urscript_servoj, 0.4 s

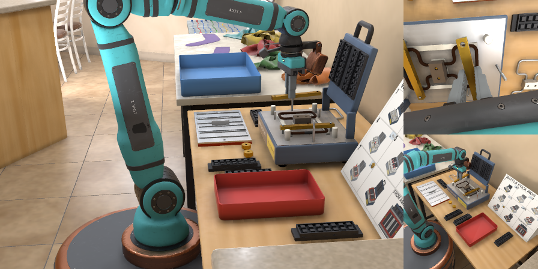R joints -37 -15 119 0 75 3, 409 263 150, 1 0 -100, -56 83 0, 15. Camera 764 -1367 639, -35 87 -35, 93 36 -3
servoj([-0.6503, -0.2592, 2.0803, -0.0040, 1.3138, 0.0573])
rq_move(219)

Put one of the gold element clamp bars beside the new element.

servoj([-0.8644, -0.2133, 2.0294, 0.0022, 1.3208, -0.3361])
rq_move(255)
